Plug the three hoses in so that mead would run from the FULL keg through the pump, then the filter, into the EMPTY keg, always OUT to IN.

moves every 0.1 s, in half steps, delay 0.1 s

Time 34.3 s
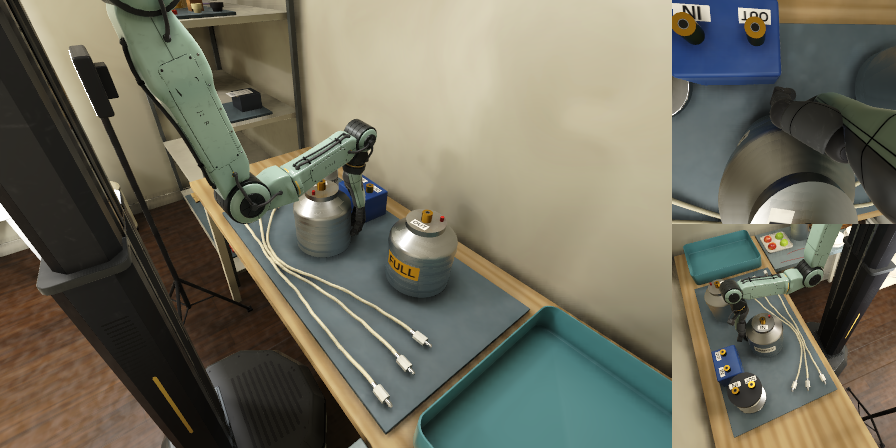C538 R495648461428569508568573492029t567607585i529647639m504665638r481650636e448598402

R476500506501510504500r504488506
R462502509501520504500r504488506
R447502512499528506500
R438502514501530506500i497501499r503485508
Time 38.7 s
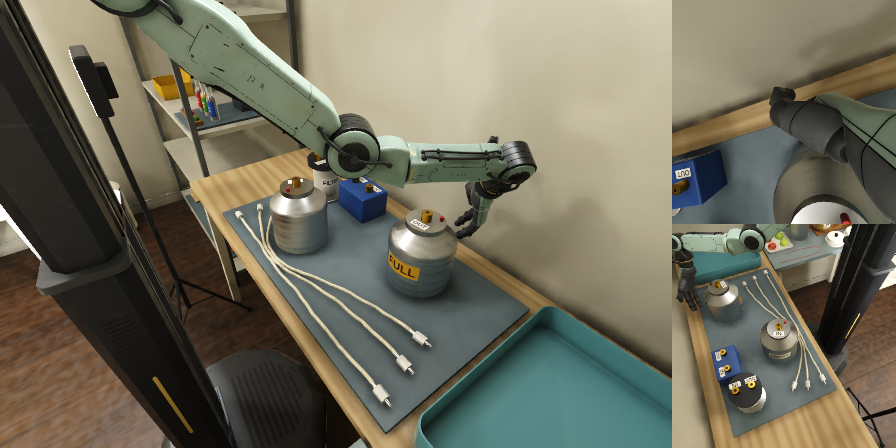C538 R572634431431555547565576508027t567606585i530644641m505663639r483638642e507567393

R480528404495486495500
R477534412496488497500
R478544438496492497500
R481548472496494497500
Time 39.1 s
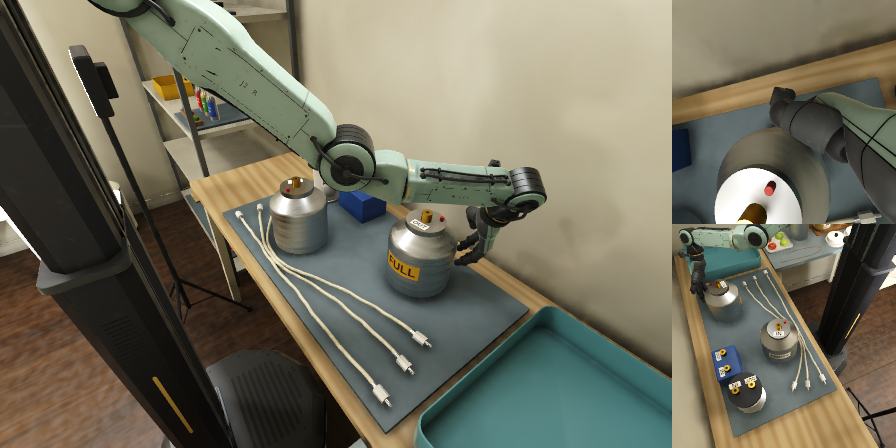C538 R568642412429558540566574512027t567606585i530644641m505663639r483638642e504570386

R489534492498496500500
R496512499
hold
hold
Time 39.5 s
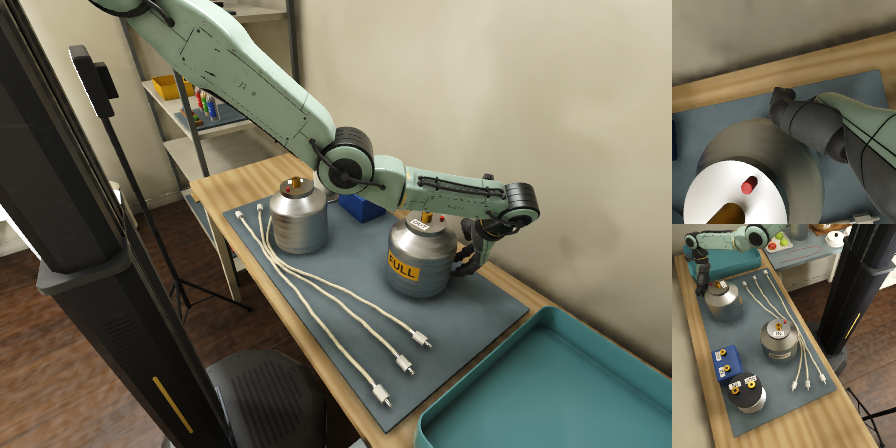C538 R566647411428558538566574512027t567606585i530644641m505663639r483638642e504570385

hold
hold
R502500502
hold
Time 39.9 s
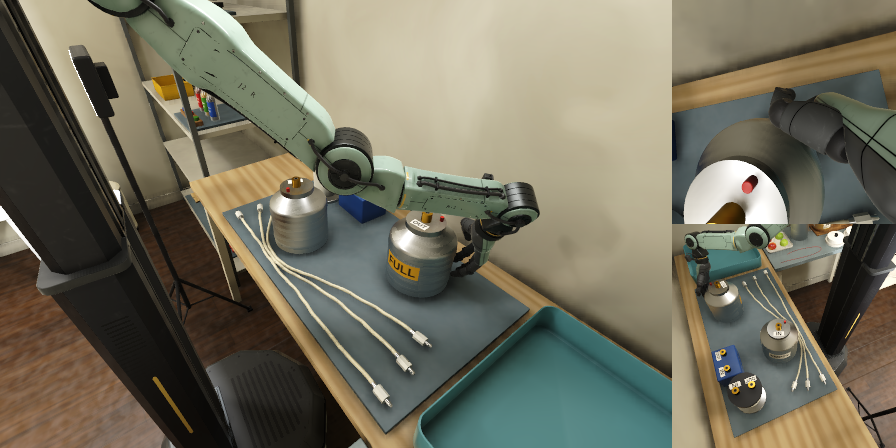C538 R566647411428558538566574512027t567606585i530644641m505663639r483638642e504570386

hold
hold
R485500501
R473500503
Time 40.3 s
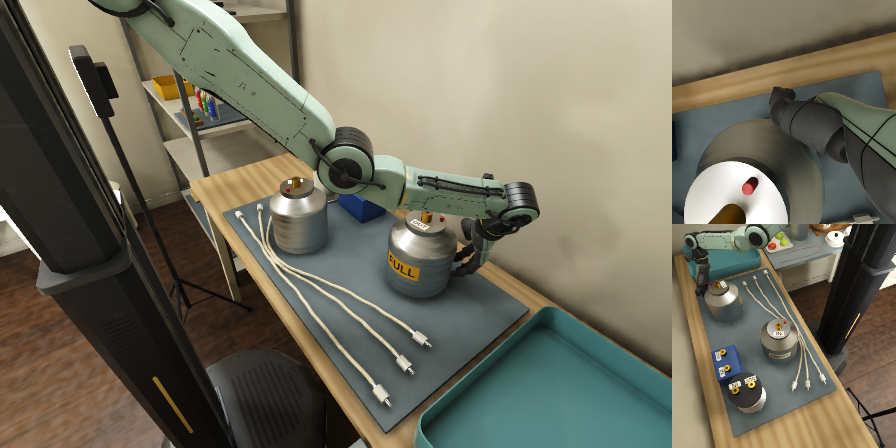C538 R566646411428558538566574512028t568606585i530644641m505663639r483638642e504570386

R462500507
R451500509502500502500
R443504511i500498501r500492504
R436506512
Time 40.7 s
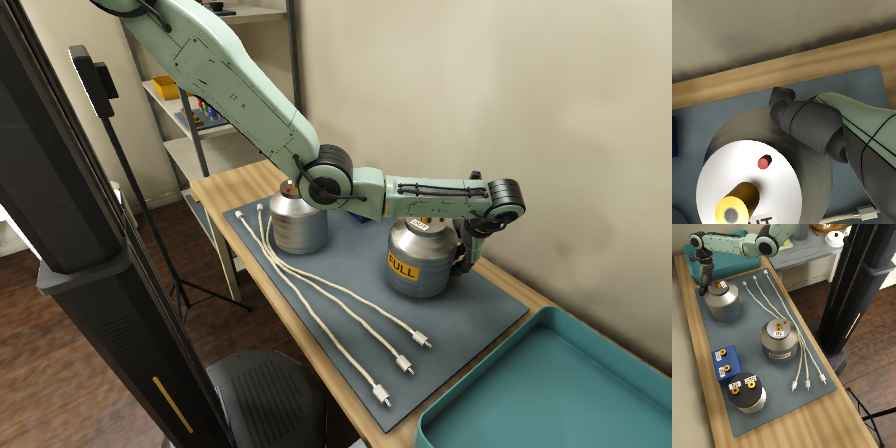C538 R560646412432562538570571511033t568606585i530652635m505664638r483652634e491580386

R428508514r500485508
R419508519t500500501m500494504
R411508519t498498501m500488507
R409508519t499497501m500484510
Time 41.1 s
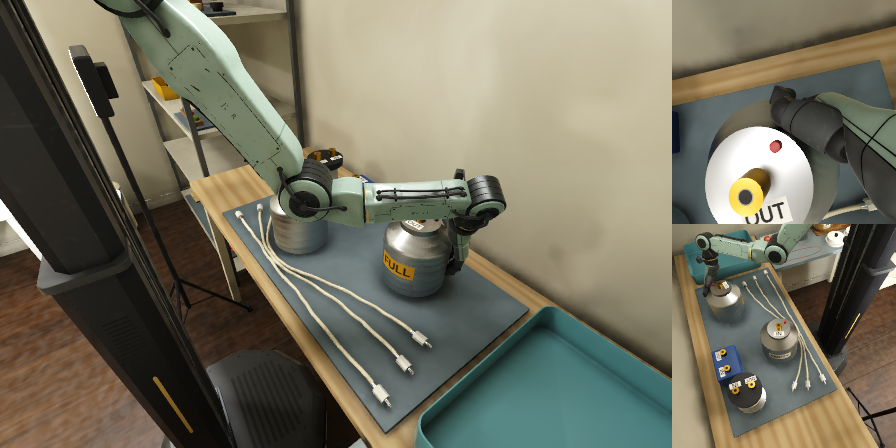C538 R552646413434564538572569510036t567607585i530657631m505667636r483657631e481587388

R413508517t501495500m500483510
R415508516t502496499m500483510
R418508512t500498497m500483510
R418508514t496500497
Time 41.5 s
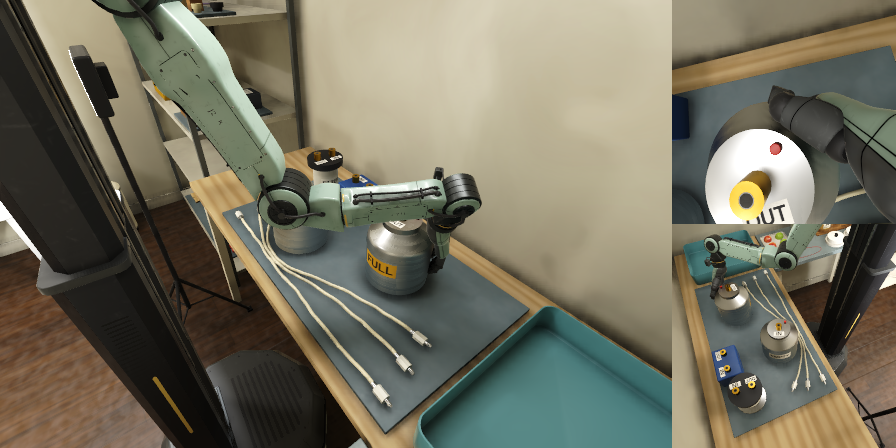C538 R542646415434564538572569510039t568602584i530656632m506666637r483657632e471592388

R415508516
R415508516t501507499m500496503
R420506515t499508502m500493505
R428506514t497507506m500490507
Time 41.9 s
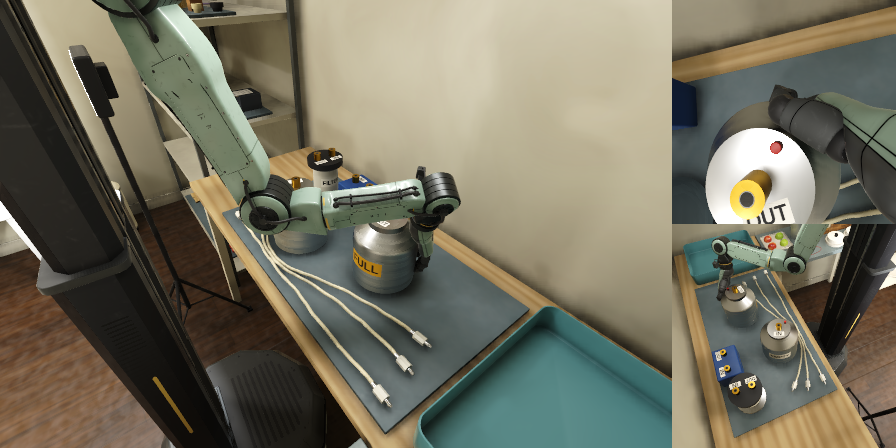C538 R533646417434565538572568510035t567608582i530657632m505667636r482657631e462595389

R443508511t501503501m500485510
Rt503500497m500483510
Rt506497494
Rt503498496m499483510
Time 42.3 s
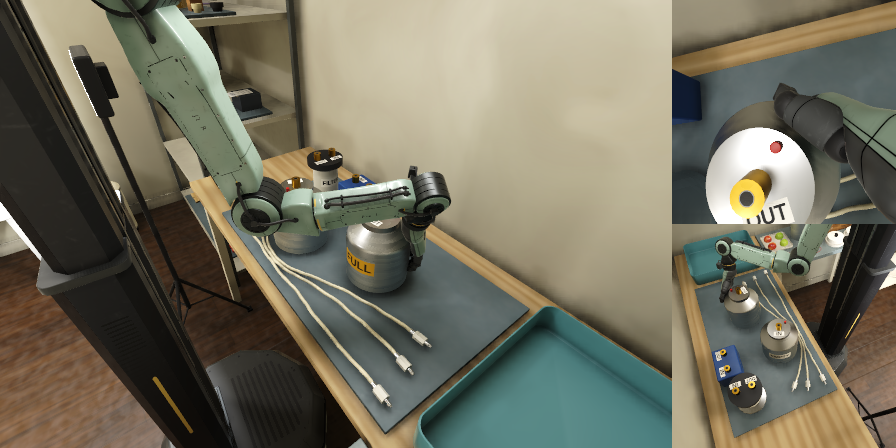C538 R531646417434564538572569510032t567610582i530656632m506666637r482657631e459596389

R460508508t501499499m499483510
R451508511t499500501
R443508511
R436508512
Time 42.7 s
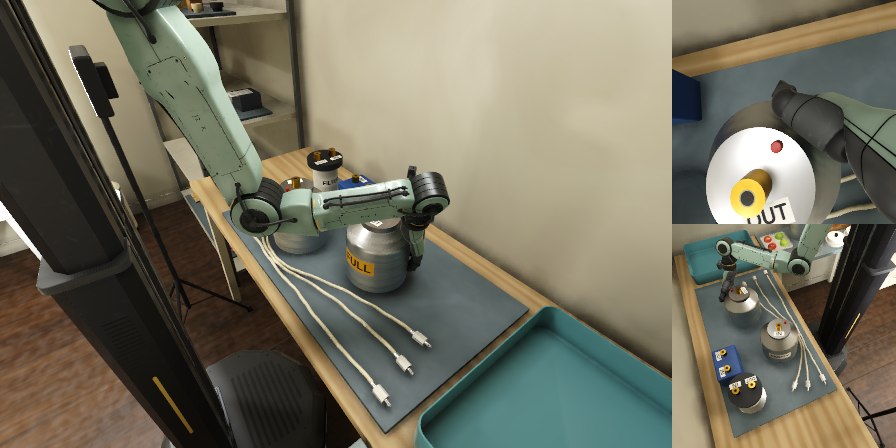C538 R529646418434565538572568510033t569608581i530656632m505666637r482657631e457597389

R436506512
R445506511
hold
Rm500483510
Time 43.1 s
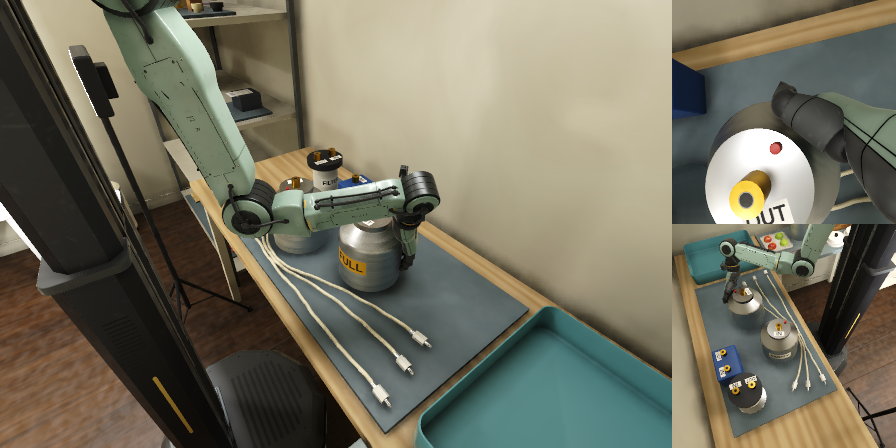C538 R525646418433564538572569510033t569608581i530656632m505666637r482657632e455597389

hold
R466508508
R476506506m500483510
R487504504
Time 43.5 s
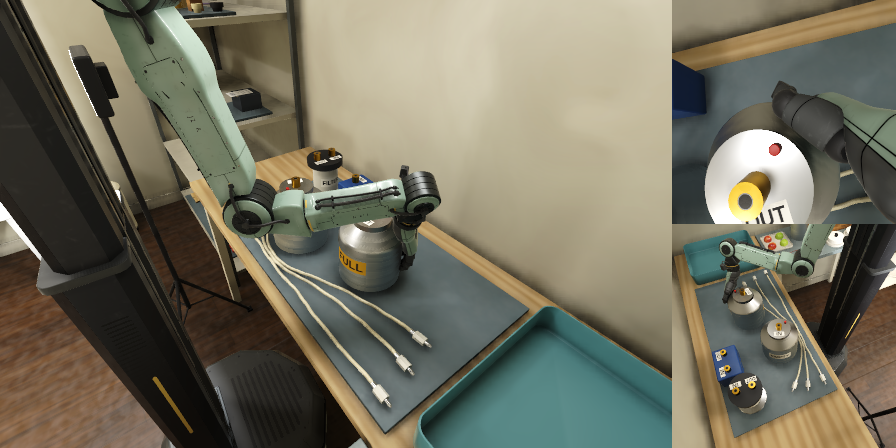C538 R526646418433564538572569510031t568609581i530654634m505664638r482655633e456597389

R498502502m500484509
R502500500
R496498501m501489505
Rm501495502
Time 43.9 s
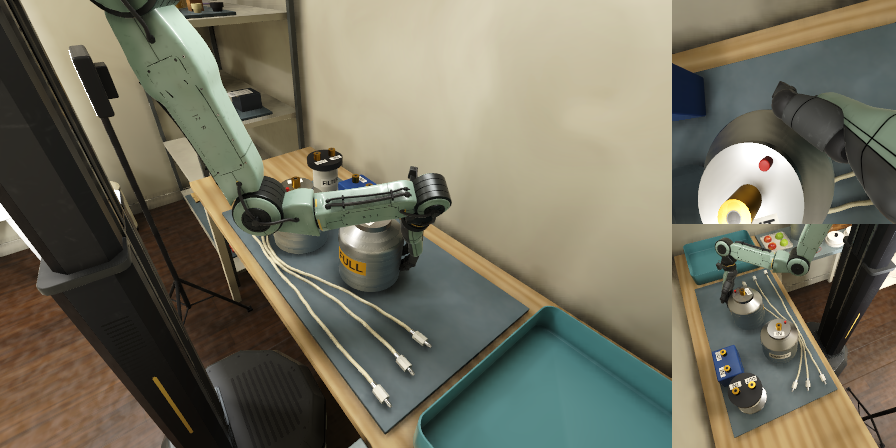C538 R529646418430561538569572511025t569608581i530647638m505658642r482648637e461596389

R487500504i499496502m501500499
Rt499499501m501505496
R491498502t499499503m501509494
R511488494502498502500t499499503m500510494
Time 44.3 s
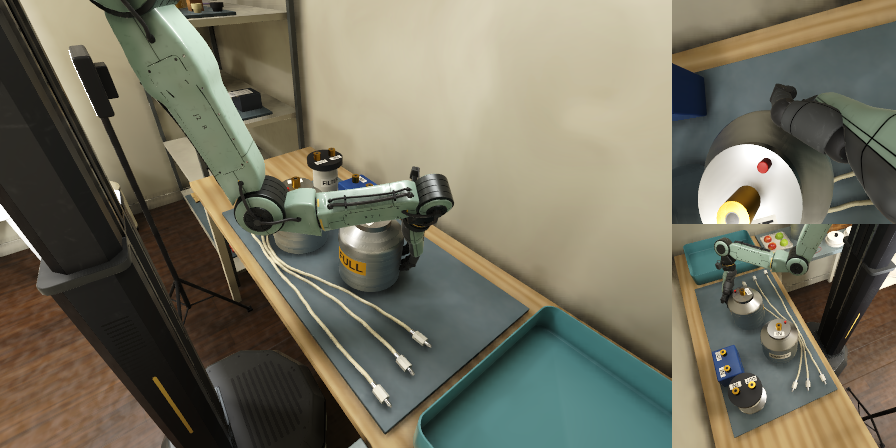C538 R529645418430560538568572512028t568608582i530647638m506662638r482648637e462595389

R533480486499498496500t499499503m499503499r502489505
R542478476496492487500i500498501m499497502r501493503
R543482466496484481500
R538486461494482476500m500497502
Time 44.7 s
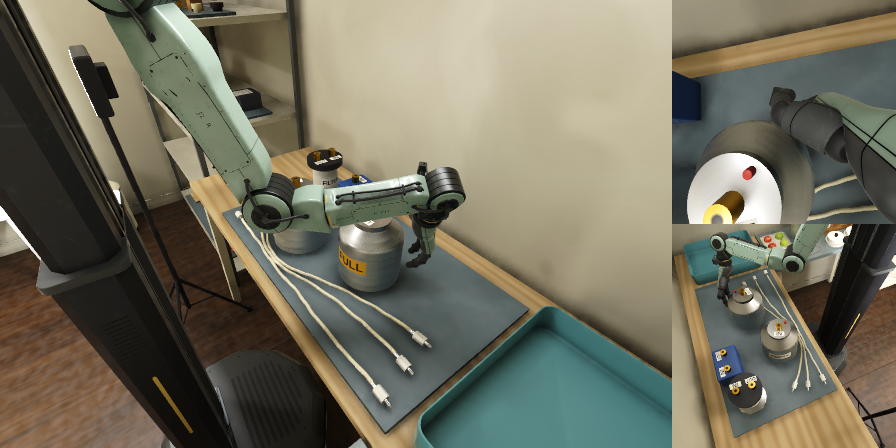C538 R537642412433567532573566515028t567607585i529643640m506664638r483638642e467593388

R534486462495480475500
R532486460495480475500
R536486454494484476500
R538488452496490487500
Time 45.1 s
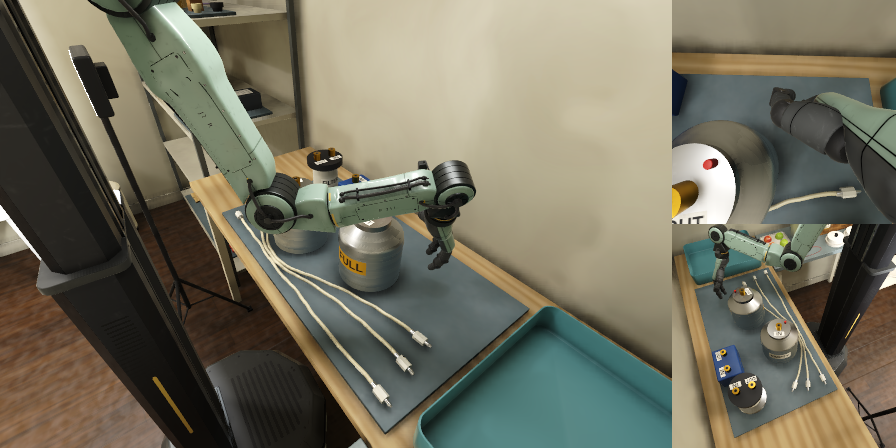C538 R545639402443580521582552524027t567607585i529643640m506663639r483637642e469593386

R537490456
R523494474
hold
R498500500
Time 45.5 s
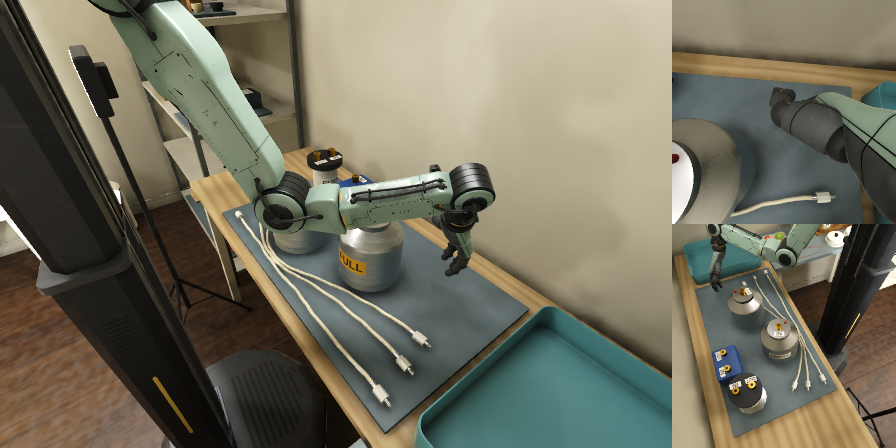C538 R551638396444581519582551525027t567607585i529643640m506663639r483637642e474591384

hold
Rt500499501
Rt510493507i501498502m500498501r500498501
Rt522469529i501492505m501489506r500473505
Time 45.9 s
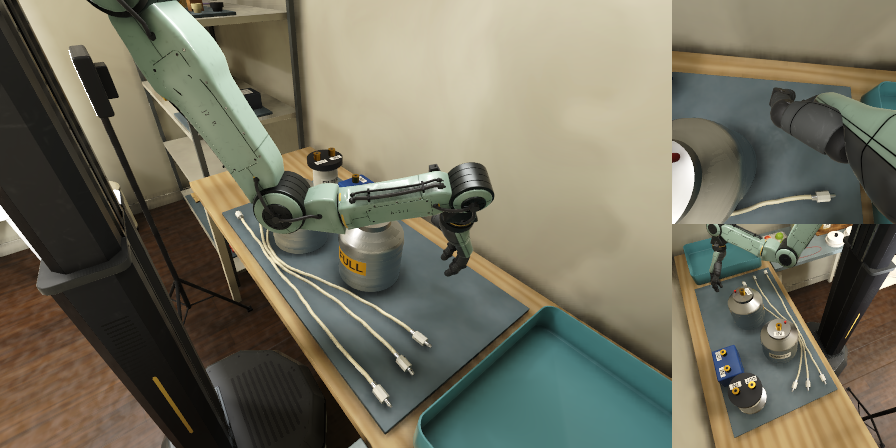C538 R550638396444581519582551525027t567606586i529643640m506663639r483637642e474591384

Rt510435552i501486507m502476509r501433491
Rt467406556i501484507m502470509r503418456
Rt438419536m502475505r503442436
Rt441442510m501486502r503478448
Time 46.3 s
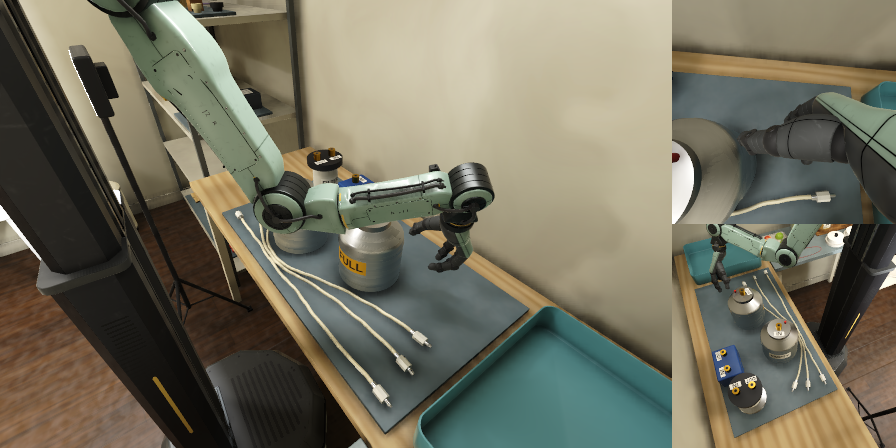C538 R550638396444581519582551525094t553516650i531627649m508631649r486551604e474591384

Rt466471497
Rt489486496
R500500498498500498500t496500500i500495501m500498500
R498506481498494491500t499508501i500492501m500494500
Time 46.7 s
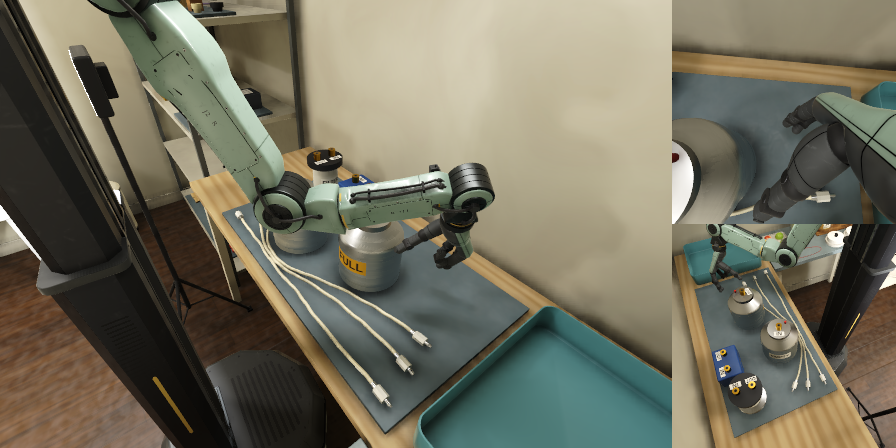C538 R550638396445581519583551525115t520488648i531624649m508626650r487548580e473591384

R497514465497488485500t499511501i500489501m500491500
R497520455496484479500t500512500i500490500m500490500
R496522450495482475500t500510500i500490500m500489500
R495520452495480475500t500510500i500490500m500489500
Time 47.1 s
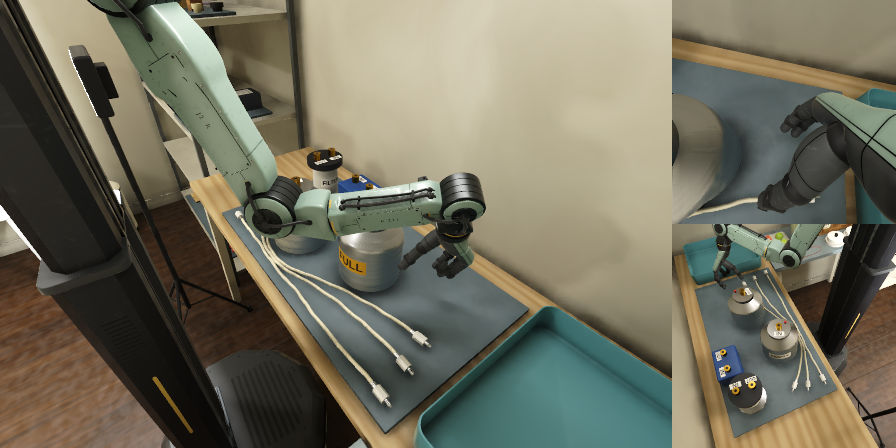C538 R550642386456589511586539533090t520503649i531610650m508614650r487548580e467593382

R495518454493480474500t500510500i500489500m500489500
R495518454493480474500t500511500i500489500m500489500
R494520456495480475500t500510500i500489500m500489500
R494520456495480475500t500509500i500489500m500489500
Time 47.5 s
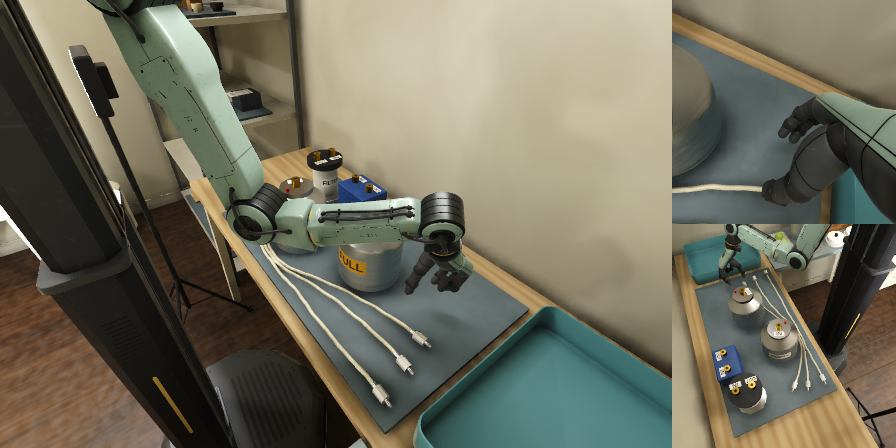C538 R550647376474596501586523545064t519515649i531597650m508600650r487548580e459596381

R495520454493480474500t500509500i500489500m500489500
R493520454493480474500t500509500i500494500m500489500
R495522454495482475500t500508500i500494500m500495500
R494534460495482475500t500503500m500495500
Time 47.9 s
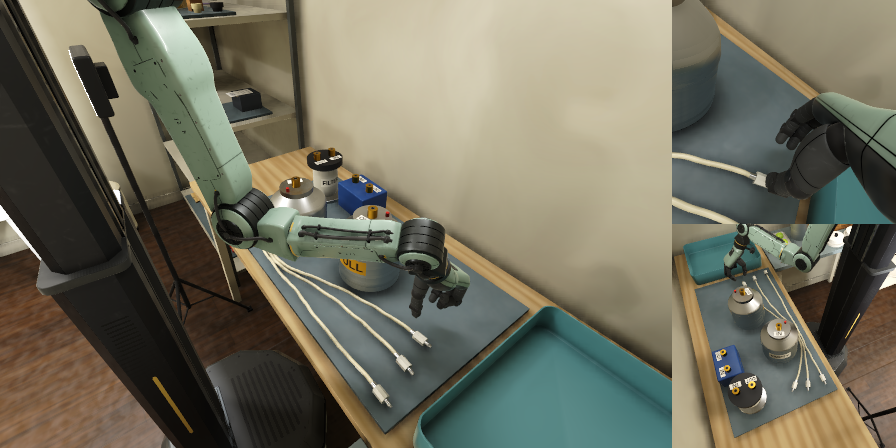C538 R549651365494600494582509557042t519526649i531586650m508587650r487548580e452597380

R494544468494482476500t500499500i500499500m500500501
R496548481495486483500t501507498i500495499m500495499r500500498
R500542492496492489500t500501500i500499500m500499500r499500500
R498526498t500504499i500497499m500497499r499500500
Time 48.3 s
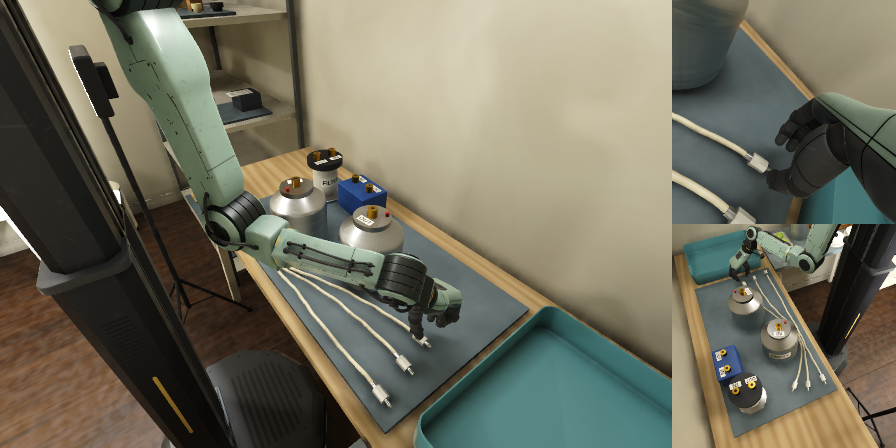C538 R549661360508599491576500565033t520530648i531582650m508584649r487548579e449598380

Rt499498500i500502500m500500501r500500501
Rt500499500
R500500502
R500502502
R495512505500498500500
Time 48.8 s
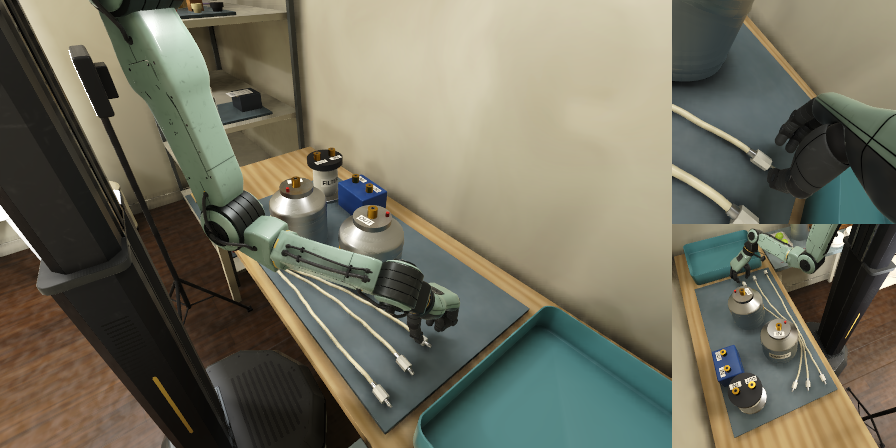C538 R549662360508599491576500565036t520528648i531583650m508584650r487548580e448598381

R490522510
R489528512500498500500
R489528512500498500500
R492528509
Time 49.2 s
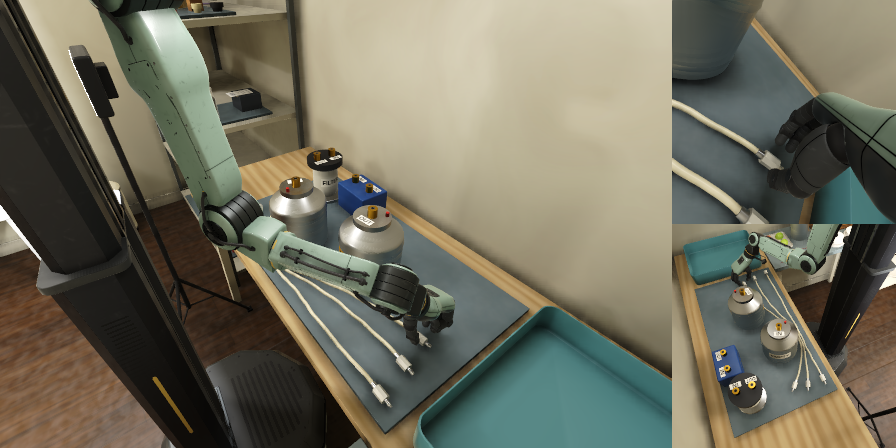C538 R547667362508599491575500566036t520528648i531584650m508584650r487548580e447599382

R497524504
R500514502
R500504500
hold
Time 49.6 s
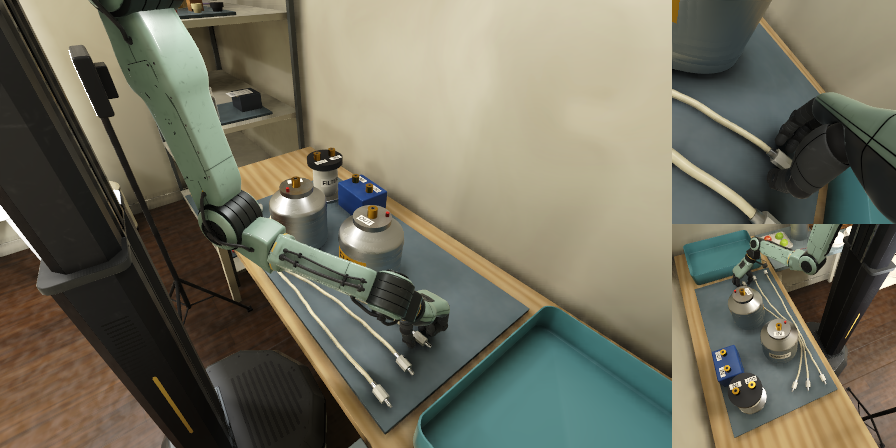C538 R547671363508599491575500567036t520528648i531583650m508584650r487548580e446599382

hold
Rt500501500i500499500m500497499
Rt500504500i500496500m500494499
hold
Rt500504500i500496500m500495500
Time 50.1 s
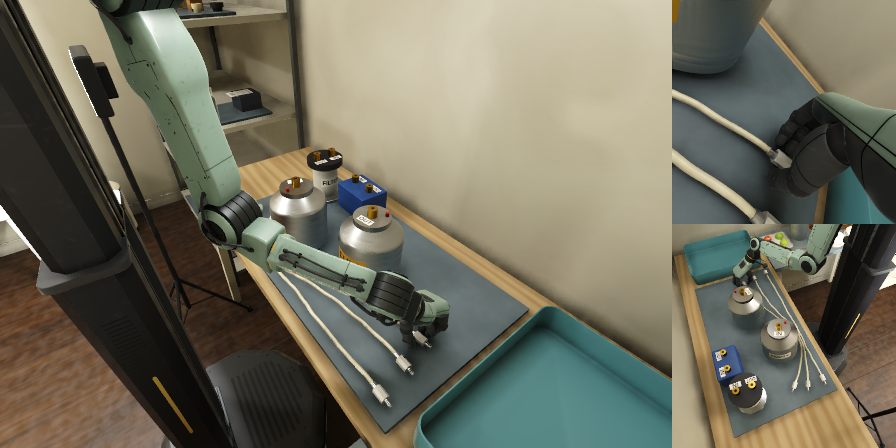C538 R547671363508599491575500567030t520531648i531582650m508579649r487548580e446599382

Rt500503500i500495500m500496500
Rt500503500i500495500m500496500
Rt500503500i500494500m500496500
Rt500503500i500494499m500496500
